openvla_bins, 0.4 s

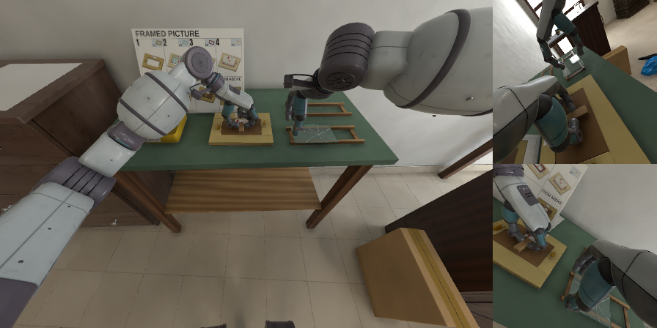R 158 -139 550, 0 64 76, -3 -76 64, 60, tips 22 18 153, 30 98 155, 6 99 154. L -16 -144 638, 6 62 78, -100 8 1, 6, tips 24 -38 133, 28 -73 135, 9 -56 79. Base. Camera 415, 0 -64 -77

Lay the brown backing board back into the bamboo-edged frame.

128 128 128 128 128 128 132 128 127 128 128 129 128 128 128 128 129 152 108 127 126 126 0 128 128 128 128 128 128 128 128 128 128 128 128
